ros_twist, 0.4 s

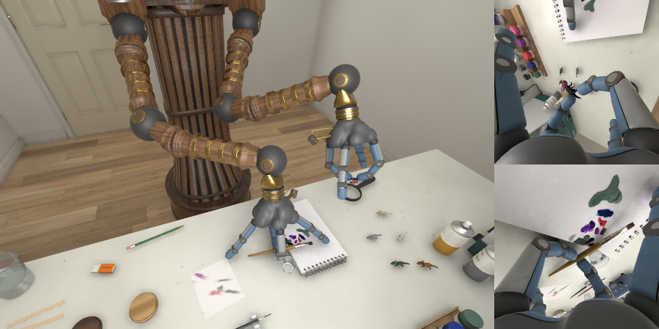R 903 42 12, 40 -3 -92, 89 -24 39, 6, tips 0 -12 163, 146 0 158, 0 14 164, -142 0 161. L 854 299 180, 51 4 -86, -69 -57 -44, 12, tips 0 15 163, 132 0 168, 0 -17 163, -132 0 168. Camera 1200 -172 650, -71 27 -65, 35 94 1

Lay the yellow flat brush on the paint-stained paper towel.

right_twist: {linear: {x: 0.001, y: 0.001, z: 0.005}, angular: {x: 0.00, y: 0.00, z: 0.00}}
right_gripper: {position: 0.000}
right_thumb: {thumb_x: 0.000, thumb_y: 0.003, thumb_z: -0.003}
right_index: {index_x: -0.023, index_y: 0.000, index_z: 0.016}
right_middle: {middle_x: 0.000, middle_y: -0.007, middle_z: -0.008}
right_ring: {ring_x: 0.021, ring_y: 0.000, ring_z: 0.019}
left_twist: {linear: {x: 0.000, y: 0.000, z: 0.000}, angular: {x: 0.00, y: 0.00, z: 0.00}}
left_gripper: {position: 0.000}
left_thumb: {thumb_x: 0.000, thumb_y: 0.000, thumb_z: 0.000}
left_index: {index_x: 0.000, index_y: 0.000, index_z: 0.000}
left_middle: {middle_x: 0.000, middle_y: 0.000, middle_z: 0.000}
left_ring: {ring_x: 0.000, ring_y: 0.000, ring_z: 0.000}
